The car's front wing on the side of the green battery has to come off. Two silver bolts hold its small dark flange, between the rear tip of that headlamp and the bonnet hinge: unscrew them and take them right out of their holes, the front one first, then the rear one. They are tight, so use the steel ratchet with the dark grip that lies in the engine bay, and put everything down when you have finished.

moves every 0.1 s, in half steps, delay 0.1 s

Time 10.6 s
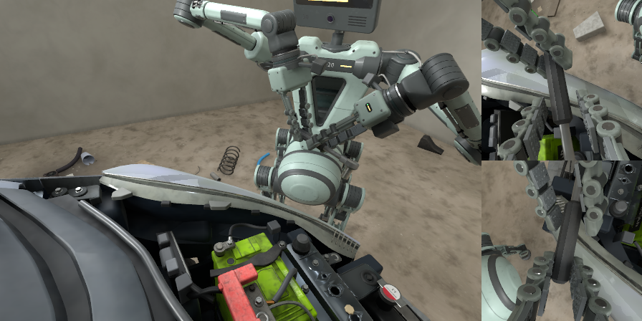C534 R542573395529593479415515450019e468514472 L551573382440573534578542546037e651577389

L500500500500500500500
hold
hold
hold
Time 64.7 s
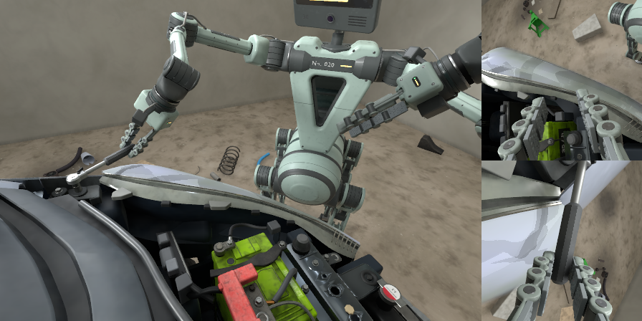C534 R439586393438578514439442553019e464529468 L563559375440572535578542546037e658565388

R552502435496562501500
R537502441496548503500
R522500462498530502500
R500500500498496502500
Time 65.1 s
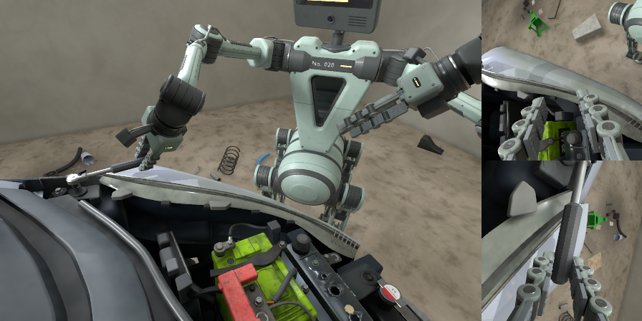C534 R448586381448577536464441573019e483535444 L563559374440572535578542546037e658565388

R480498536498464500500
R459496556498446498500
R445498562500436498500e407470637
R431500562500428498500e412492653
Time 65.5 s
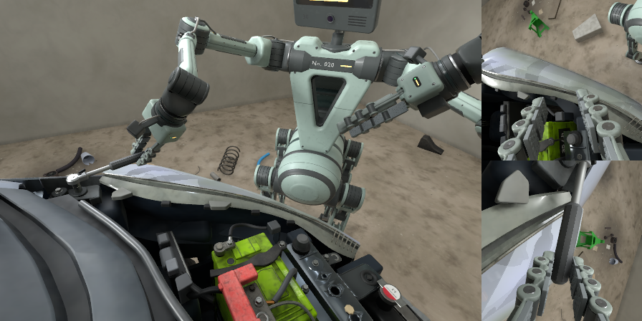C534 R438586393438578509436443551019e465529466 L563559375440572535578542546037e658566388

R413502559502420500500e419520670
R399502549502416500500e439538666
R393502530502416502500e462544646
R399502515503422504500
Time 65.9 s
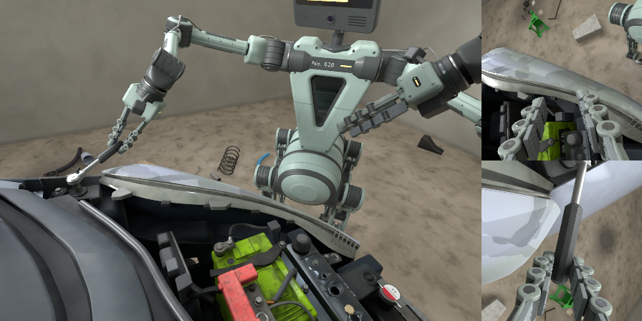C534 R416586403446578470417444502019e450536503 L563559375440572535578542546037e658566388

R417502502501436504500
R444502495501456504500
R496500501500498502500
R549500504502538502500
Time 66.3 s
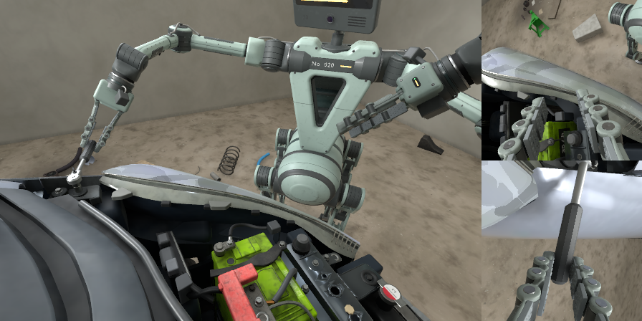C534 R408586403453578458419443485019e449541513 L563559375440572535578542546037e658566388

R588498495502566502500
R607500482502584500500
R611500463502590498500
R603498446500586498500
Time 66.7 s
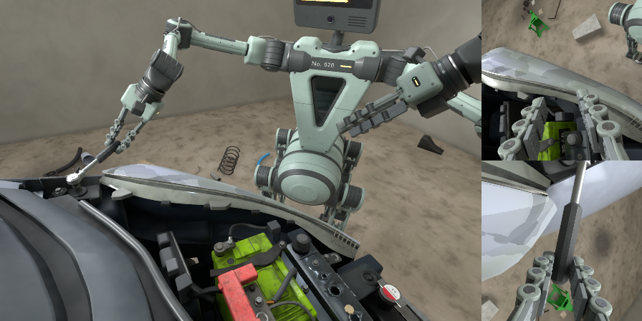C534 R432586398437577499428442538019e454533487 L563559375440572535578542546037e658565388

R585500437498578498500
R568500432496572501500
R554502434496562501500
R537502441496550503500
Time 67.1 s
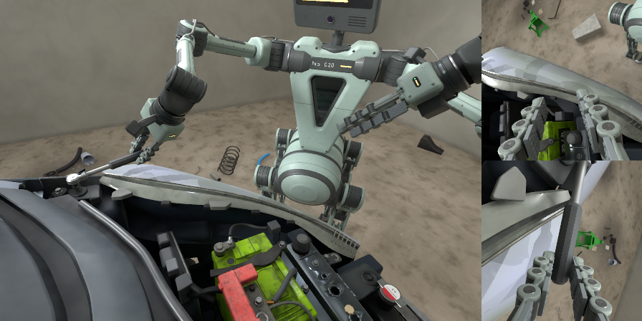C534 R445586385444578529454442567019e473534453 L563559375440572535578542546037e658565388

R522500460498530502500
R500500500498494500500
R480500536498466500500
R459498556498446498500
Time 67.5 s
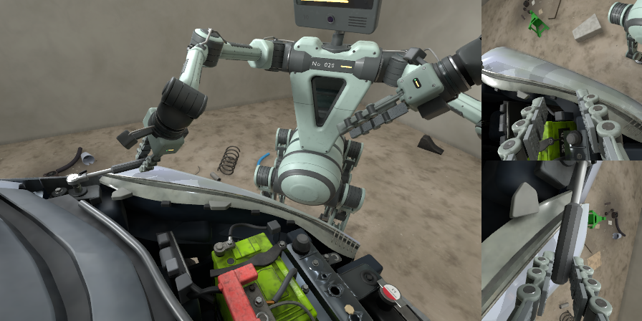C534 R446586384444577529456442569019e475534451 L563559375440572535578542546037e658566388

R445498562500434498500
R429500563500428500500
R413502559502420500500
R398502547502414500500
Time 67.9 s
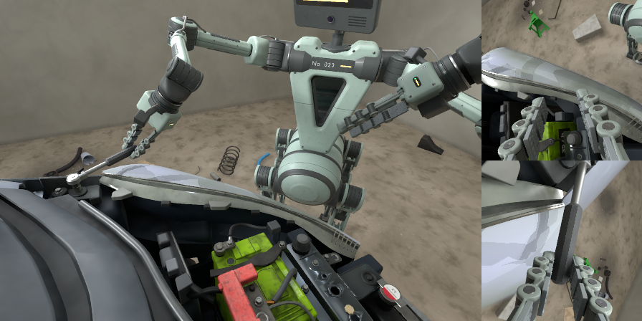C534 R431586398437578494426443535019e454533486 L563559375440572535578542546037e658566388

R393504530502414502500
R397504513502420502500
R417502500501434504500
R440500494501454504500
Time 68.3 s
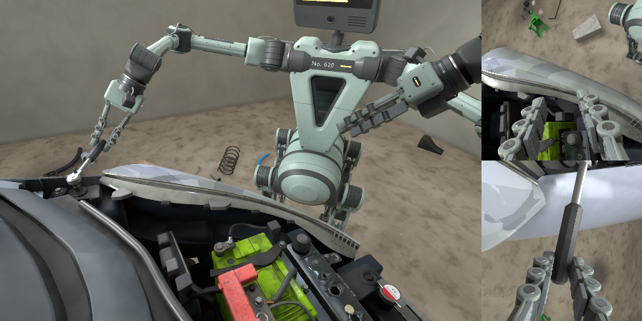C534 R409586403452578459419443487019e449542512 L563559375440572535578542546037e658566388

R471500497501478504500
hold
hold
hold
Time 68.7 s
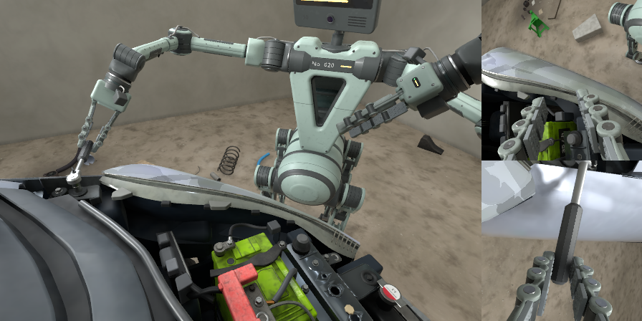C534 R405586402455577455421442479019e449543513 L563559375440572535578542546037e658566388

R527500504502520498500
R558500505504542497500e503478467
R586498496504562499500e508462428
R603500485504580499500e519454383
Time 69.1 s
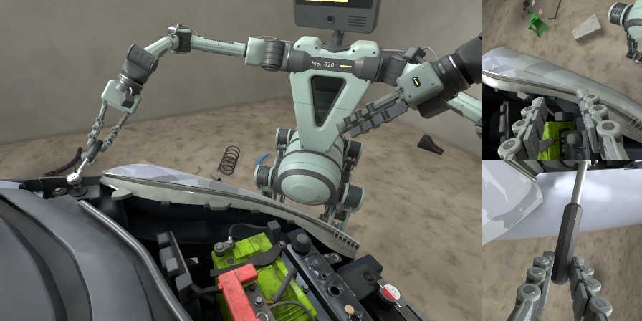C534 R416586403444578470418443503019e450539506 L563559375440572535578542546037e658565388

R608498466502586500500e538452341
R603500450502586498500
R587500437500580498500
R573500429498574498500
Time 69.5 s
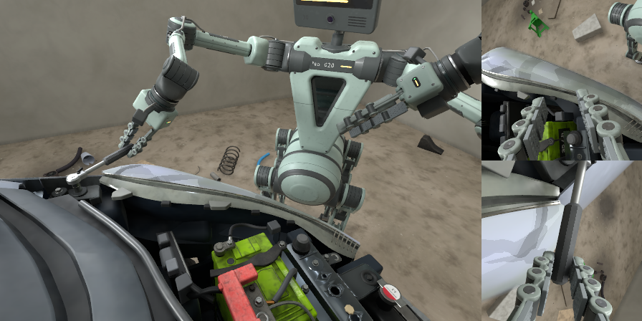C534 R440586391440578518441442556019e462532469 L563559375440572535578542546037e658566388

R557502432496564501500
R540502438496550501500
R516502473496518501500
R491500518498478500500
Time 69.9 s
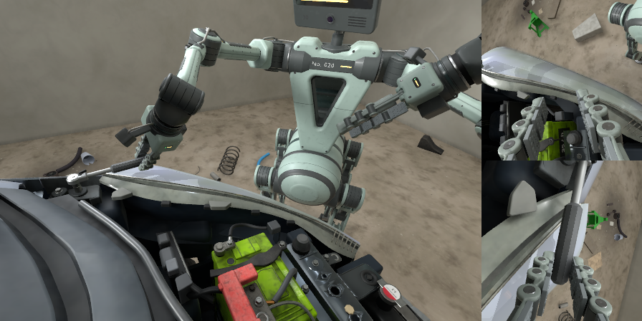C534 R447586383446577533460442571019e479536446 L563559374440572535578542546037e658566388

R464498551498448498500
R444498564500432498500
R430500565500426500500
R412502557502420500500
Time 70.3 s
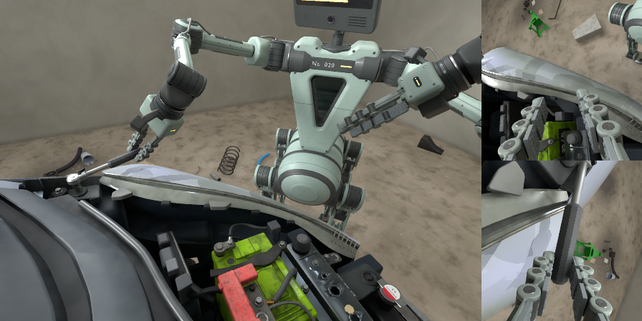C534 R434586397437578500429443542019e459532475 L563559375440572535578542546037e658566388

R400502547502414500500e443524666
R395502530502414500500e462534650
R399502515502420502500e480538613
R417502500501434504500
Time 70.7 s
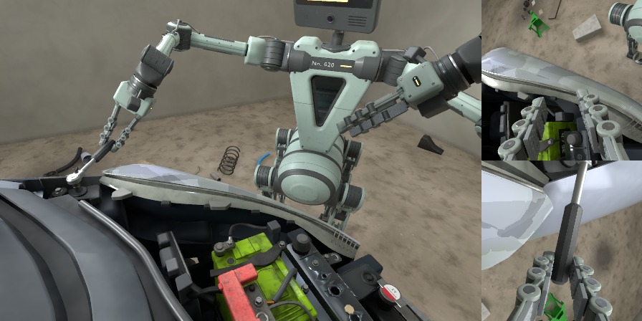C534 R414586403448579467417444497019e449539508 L563559375440572535578542546037e658566388

R444502495501456504500
R498500498500496502500
R549500502500534502500
R588500495502564502500
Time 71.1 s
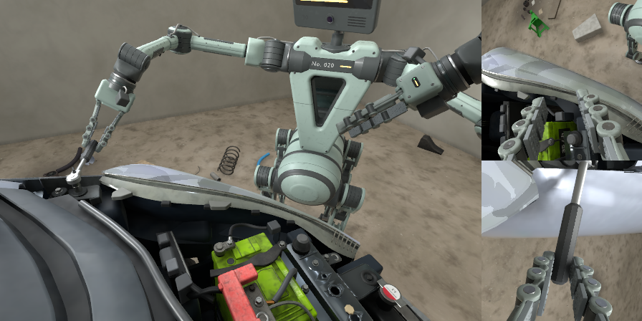C534 R414586403446578467418442498019e449541510 L563559375440572535578542546037e658566388

R607498484502582500500
R609500463502586498500e540450341
R601500449502586498500e562460325
R587500437500580500500e577484331
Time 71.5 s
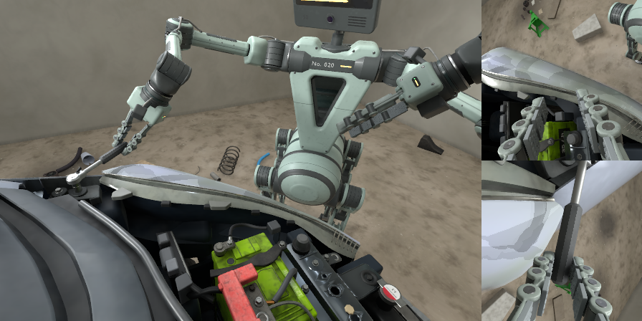C534 R436586395438578510434442548019e458532477 L563559375440572535578542546037e658565388

R572502431496572501500e588504347
R554502432496560501500
R539500441496548501500
R514500477496514501500
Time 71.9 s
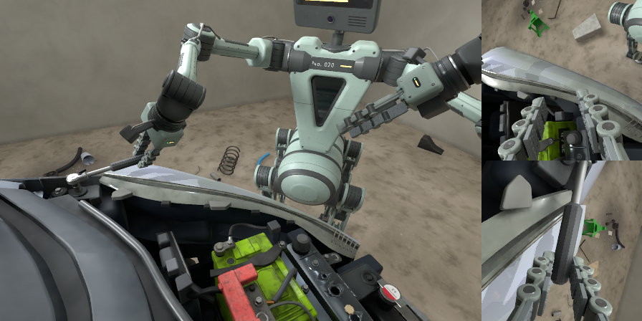C534 R447586382448578535462442572019e479535447 L563559374440572535578542546037e658565388

R486500523498474500500
R461496555498446498500
R442498564500432498500
R428500565500424498500
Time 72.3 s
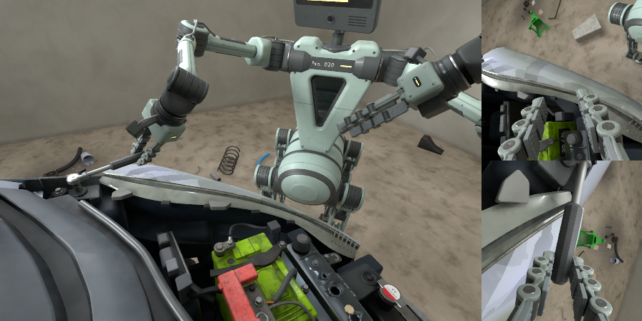C534 R440586392439578514439443555019e463531467 L563559375440572535578542546037e658566388

R410502558502418500500
R398502545502414500500
R393502528502414502500
R399502513502420502500
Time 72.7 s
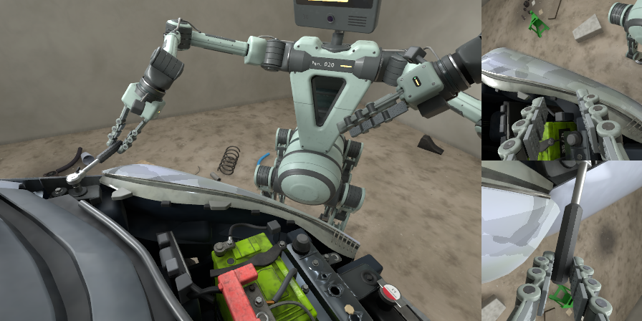C534 R419586402444579474418444508019e450538503 L563559375440572535578542546037e658566388

R419502499503436504500
R451502496501460504500
R504500499501500504500e500496500
R551500502503538504500e504474465
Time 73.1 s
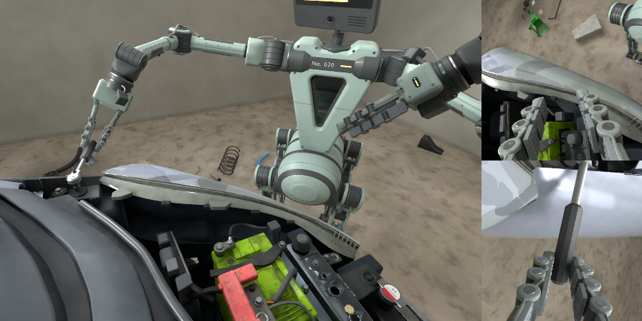C534 R410586403450578462419443490019e449542512 L562559375440572535578542546037e658565388

R588500495504566501500
R607500482502580498500
R607500462502586500500
R599500447502584500500
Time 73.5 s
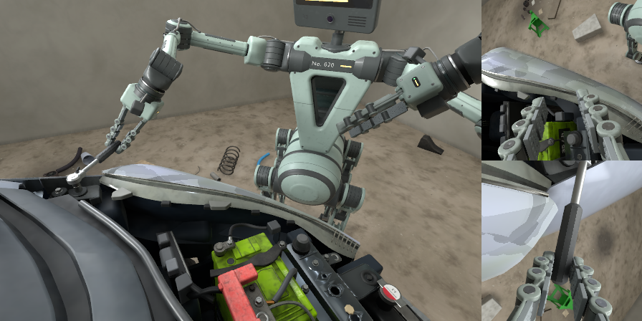C534 R432586398437578500428442538019e454533487 L563559375440572535578542546037e658565388

R584500435500578498500
R572502431498572500500
R554502432496560501500
R537502443496546501500
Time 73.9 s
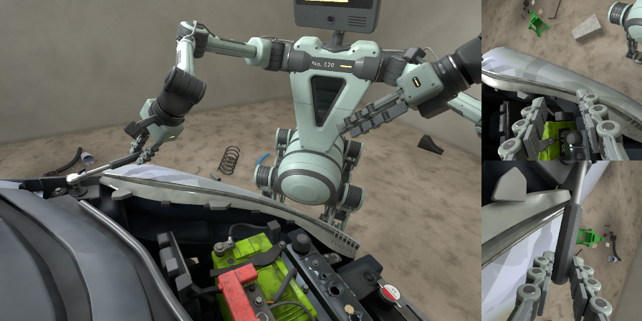C534 R445586385445578530455442567019e474534451 L563559375440572535578542546037e658565388

R509500482496510501500
R484500527498470500500
R457496556497444496500e404468617
R440498567499430496500e402470644
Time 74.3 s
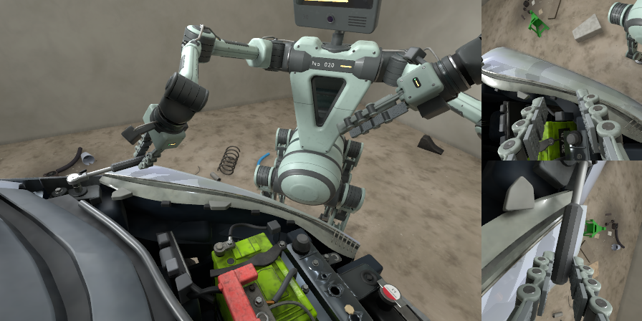C534 R443586388441578522447443562019e468532459 L563559375440572535578542546037e658565388

R425500563502424498500e411494661
R410502558502418500500e425518669
R398502543502414500500e445532665
R393502526502414502500
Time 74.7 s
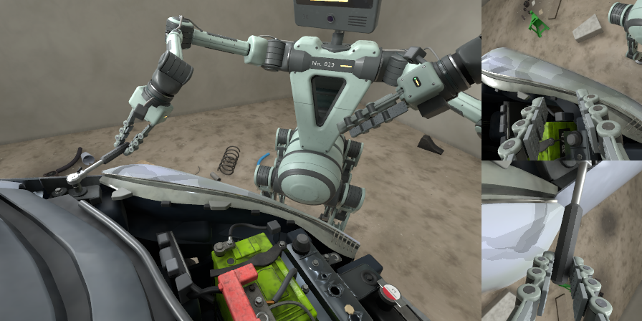C534 R421586402442579478418444513019e451535496 L563559375440572535578542546037e658566388

R400502511502422502500
R421502499500436502500
R457502495501464504500
R508500501501504506500
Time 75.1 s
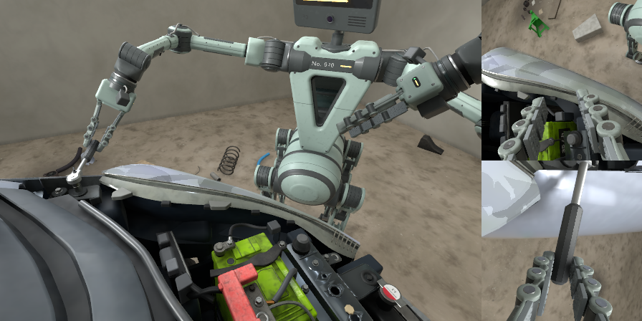C534 R407586402455579458419444482019e449542512 L563559375440572535578542546037e658566388

R555500501503540504500
R590500495504568499500e511460419
R608500480502582498500e525448370
R607500460502586500500e546450338
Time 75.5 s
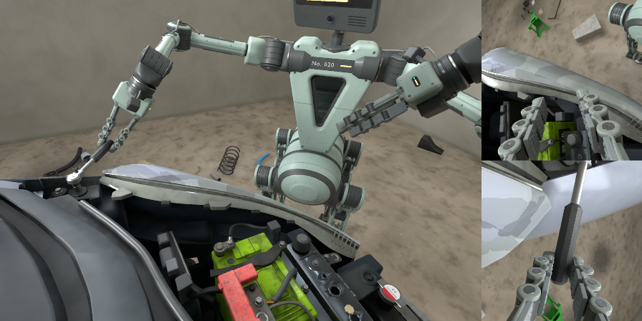C534 R427586400438578489423442527019e452535495 L563559375440572535578542546037e658565388

R597500447502584498500
R580500436500578498500
R568502432498572500500
R552502435498558500500
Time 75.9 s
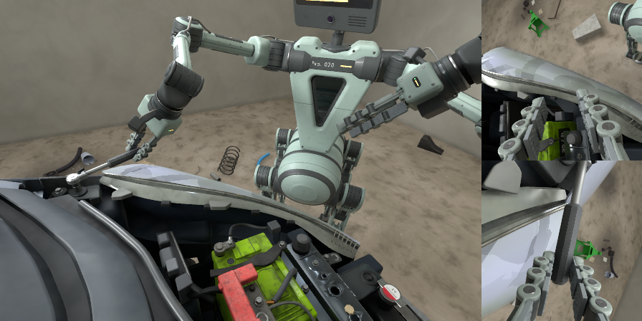C534 R443586388442578524448442563019e470532458 L563559375440572535578542546037e658565388

R535502445496542501500
R508500487498506500500
R481498530498468500500
R455496558497440496500
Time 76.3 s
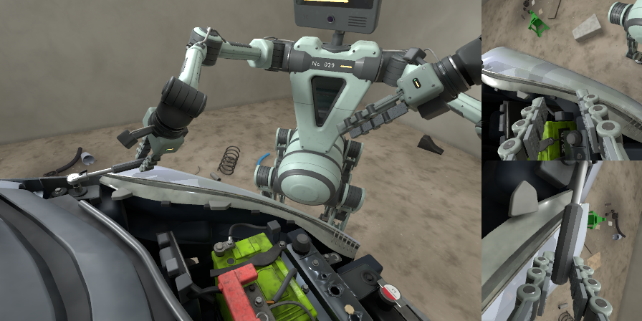C534 R445586385443577529455442568019e474533452 L563559375440572535578542546037e658566388

R438498567499428496500
R423500564502424498500
R408502556502418500500
R398502543502414500500
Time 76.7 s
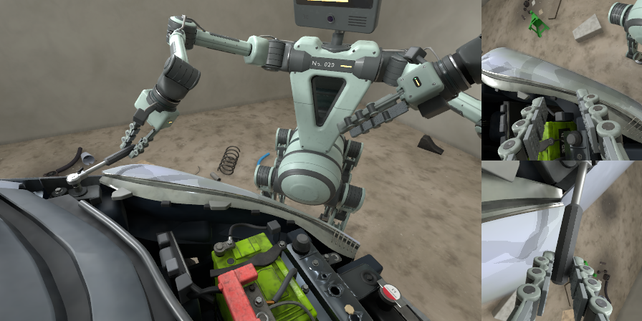C534 R427586400439578487422443526019e454533488 L563559375440572535578542546037e658566388

R393502526502414502500
R402502510502422502500e485534602
R421502499503436504500e494522562
R448500494501458504500e499510529
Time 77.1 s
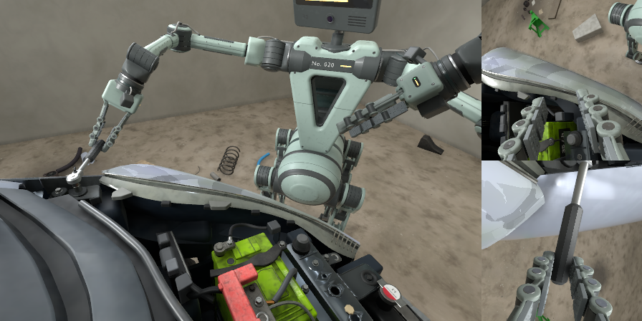C534 R407586402455579458419444482019e449541511 L563559375440572535578542546037e658565388

R477500498501480504500e500504510
hold
hold
hold
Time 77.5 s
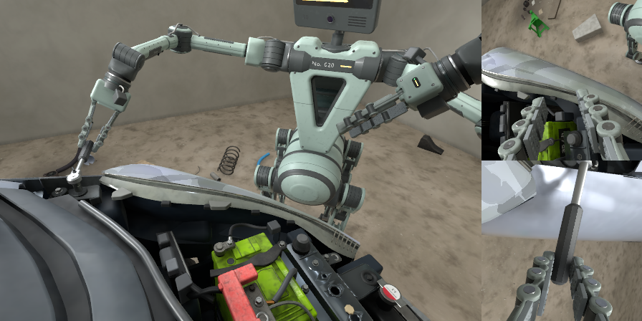C534 R406586402456578456421443478019e449541513 L563559375440572535578542546037e658566388

R527500504504520499500
R556498505506542497500
R583498496506562499500
R599500485504576497500
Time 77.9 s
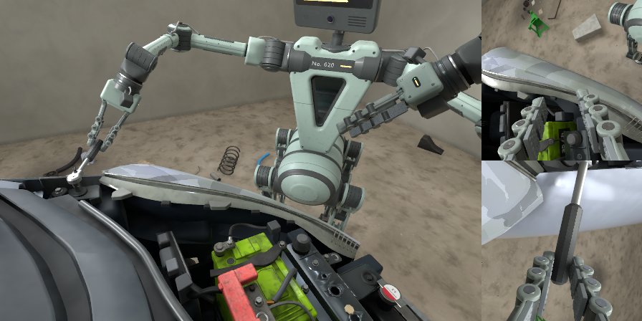C534 R419586402443579477418443509019e450538505 L563559375440572535578542546037e658566388

R604500468502582498500
R600500453502584498500e557460334
R589500438500582498500
R575502429500576500500
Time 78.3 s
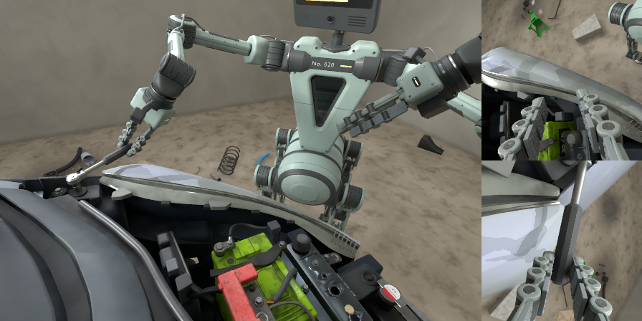C534 R440585391441579517440443556019e462530470 L563559375440572535578542546037e658565388

R559502431498566500500
R540502438496550501500
R514500473496518501500
R489500518498478500500
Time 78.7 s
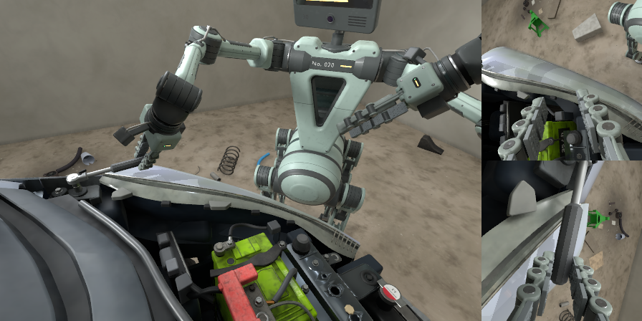C534 R446586383447578533459442570019e479535446 L563559374440572535578542546037e658565388

R462498551498446498500
R442498566497430496500
R426500565500422498500
R410502558502418500500
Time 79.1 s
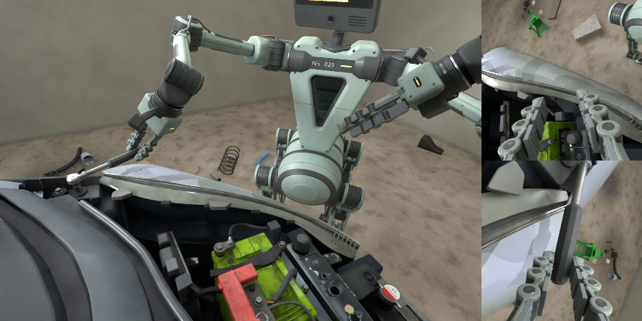C534 R436585395439579505431444546019e459531476 L563559375440572535578542546037e658566388

R400502545502414500500
R393502528502412500500
R399502513502418502500e481534607
R417502500503434504500
